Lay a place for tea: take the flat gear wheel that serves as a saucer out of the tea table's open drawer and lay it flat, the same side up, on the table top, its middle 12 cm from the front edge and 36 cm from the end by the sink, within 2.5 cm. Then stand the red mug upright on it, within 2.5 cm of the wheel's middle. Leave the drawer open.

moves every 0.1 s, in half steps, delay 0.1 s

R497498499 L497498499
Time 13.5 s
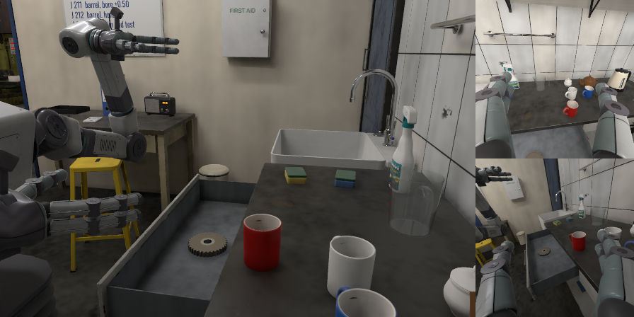C516 R450545362548507588587512452126t500425646i512574647m488574647e369609274 L451497472594507468468503405126t500575645i512426647m488426647e405574534

L504508505501498502500
L514524516502498506500
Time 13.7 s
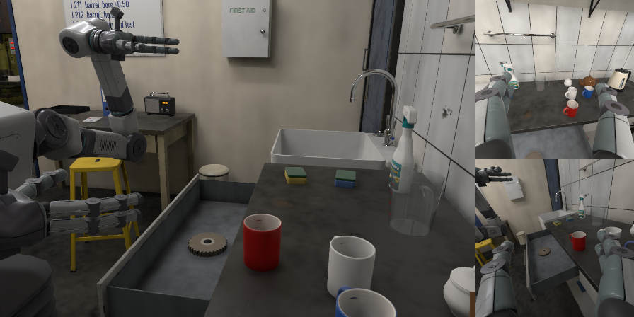C516 R450545362548507588587512452126t500425646i512574647m488574647e369609274 L451497472594507468468503405126t500575645i512426647m488426647e405574534

L525540527501496508500
L533554537500494513500
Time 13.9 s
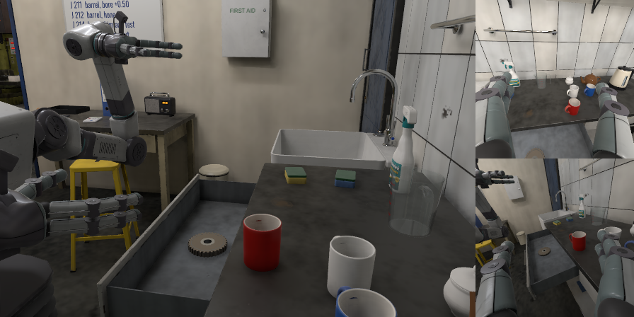C516 R450545362548507588587512452126t500425646i512574647m488574647e369609274 L453501474595510469469503405126t500575645i512426647m488426647e406577532

L538564539504492516500
L538570541504490516500
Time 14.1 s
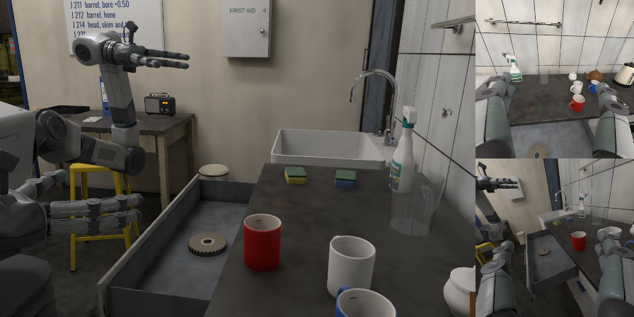C516 R450545362548507588587512452126t500425646i512574647m488574647e369609274 L458508479595515471471501404126t500575645i512426647m488426647e406584529

L538578541502488518500
L538578539503488520500
